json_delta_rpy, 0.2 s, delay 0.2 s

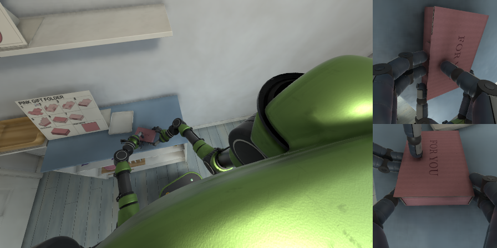R 512 -1 21, 57 63 -53, 76 -65 4, 86, tips 0 -50 146, 12 53 146, -12 53 147. L 519 68 37, 36 -33 -87, 64 -59 49, 18, tips 0 16 143, 12 -18 146, -12 -19 146. Base. Camera 86 -32 893, 40 -23 -89, -51 -86 0

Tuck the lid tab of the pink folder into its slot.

{"right": {"position": {"x": 0.3, "y": 0.1, "z": -0.2}, "grip": 0.57}, "left": {"position": {"x": -4.8, "y": 3.4, "z": 3.8}, "grip": 0.23, "thumb": {"thumb_x": 0.0, "thumb_y": 3.0, "thumb_z": 0.4}, "index": {"index_x": 0.0, "index_y": -1.3, "index_z": 0.2}, "middle": {"middle_x": 0.0, "middle_y": -2.4, "middle_z": 0.1}}}
